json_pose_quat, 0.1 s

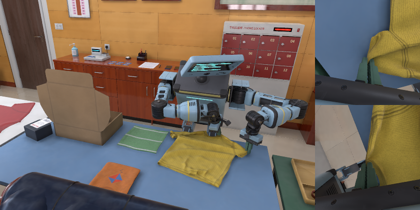R 296 157 802, -38 26 -89, 89 -15 -42, 2. L 408 328 781, 0 0 -100, -57 -82 -1, 4. Base. Camera 1572 163 1536, -87 -28 -41, -32 95 1
{"right": {"position": [0.296, 0.157, 0.802], "rotation": [0.226, -0.754, -0.612, 0.068], "gripper": 0.002}, "left": {"position": [0.408, 0.328, 0.781], "rotation": [0.002, -0.954, 0.299, -0.001], "gripper": 0.004}, "base": [0.000, 0.000, 0.000]}

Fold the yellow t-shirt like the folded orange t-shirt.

{"right": {"position": [0.285, 0.158, 0.788], "rotation": [0.241, -0.751, -0.609, 0.077], "gripper": 0.000}, "left": {"rotation": [0.002, -0.954, 0.298, -0.001], "gripper": 0.000}}
